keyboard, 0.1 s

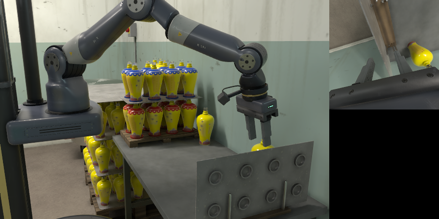R 259 261 742, 19 98 9, -37 -1 93, 48. Base. Camera 504, 0 23 97, 100 1 0

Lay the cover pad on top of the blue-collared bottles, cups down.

> d1 s2
